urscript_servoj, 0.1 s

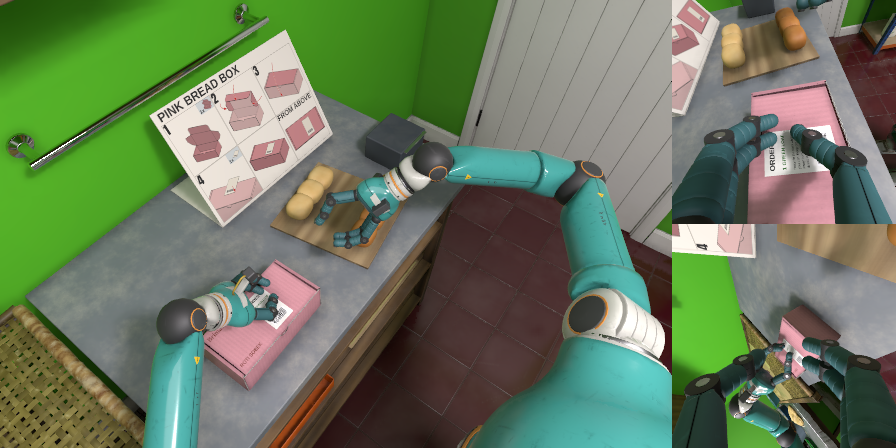R joints 63 82 -19 114 -84 50 13, 575 -197 164, 50 63 -60, -64 -20 -74, 40, tips 0 -29 145, 12 28 147, -12 28 146. L joints 95 43 -47 79 -81 66 -143, 611 -37 96, 5 -73 -69, -98 11 -18, 13, tips 0 16 145, 12 -14 147, -12 -15 147. Torso joints 342. Base. Camera 224 245 916, 37 -48 -79, -79 -61 0
servoj([1.0948, 1.4378, -0.3270, 1.9933, -1.4719, 0.8811, 0.2335]) # right
rq_move(174) # right
set_thumb([0.000, -0.029, 0.145]) # right
set_index([0.012, 0.028, 0.147]) # right
set_middle([-0.012, 0.028, 0.146]) # right
servoj([1.6632, 0.7553, -0.8185, 1.3797, -1.4132, 1.1502, -2.5010]) # left
rq_move(228) # left
set_thumb([0.000, 0.016, 0.145]) # left
set_index([0.012, -0.014, 0.147]) # left
set_middle([-0.012, -0.015, 0.147]) # left
set_torso([0.342])
set_base([0.000, 0.000, 0.0000])

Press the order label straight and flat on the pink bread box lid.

servoj([1.0959, 1.4370, -0.3276, 1.9927, -1.4723, 0.8819, 0.2335]) # right
set_thumb([0.000, -0.030, 0.145]) # right
set_index([0.012, 0.028, 0.146]) # right
servoj([1.6363, 0.8125, -0.7913, 1.4077, -1.3814, 1.1735, -2.5288]) # left
set_thumb([0.000, 0.015, 0.146]) # left
set_middle([-0.012, -0.014, 0.146]) # left
set_base([0.000, 0.000, 0.0001])
